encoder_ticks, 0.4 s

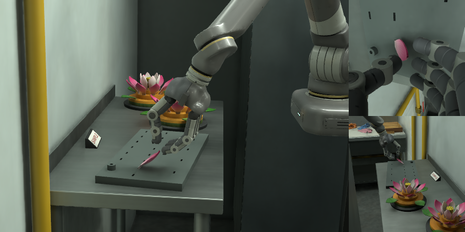R joints -52 26 -10 108 -40 41 -111, 548 334 101, 42 -9 -90, -88 20 -43, 13, tips 0 -19 176, 30 17 178, 0 17 178, -30 17 178. Torso joints 728. Base. Camera 497 1747 527, 2 -97 -25, -100 -3 2
1451,2349,1931,3273,1593,2511,783,13,0,-19,176,30,17,178,0,17,178,-30,17,178,728,0,0,2048

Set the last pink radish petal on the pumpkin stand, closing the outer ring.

1464,2382,1930,3265,1594,2479,796,4,0,-14,176,30,13,178,0,12,178,-30,13,178,728,0,0,2048
